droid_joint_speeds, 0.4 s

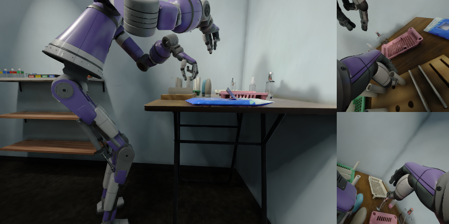R joints 27 51 2 122 65 -40 -8, 517 -232 1001, 50 29 -82, 71 41 58, 24, tips 15 27 125, 23 66 125, 6 67 126, -10 40 66. L joints 67 1 -70 99 15 -84 45, 422 -172 856, 0 0 -100, -84 54 0, 15, tips 15 -31 124, 24 -59 126, 6 -61 125, -10 -41 58. Torso joints 436. Base. Camera -24 -887 806, 41 90 -16, 91 -41 0

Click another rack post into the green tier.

[0.00, 0.00, 0.00, 0.00, -0.01, 0.00, 0.00, 0.74, 0.000, 0.000, 0.000, 0.000, 0.000, 0.000, 0.000, 0.000, 0.000, 0.000, 0.000, 0.000, 0.12, 0.06, 0.19, 0.24, 0.17, -0.27, -0.07, 1.00, 0.000, 0.000, 0.000, 0.000, 0.000, 0.000, 0.000, 0.000, 0.000, 0.000, -0.002, -0.004, 0.000, 0.000, 0.000, 0.000]
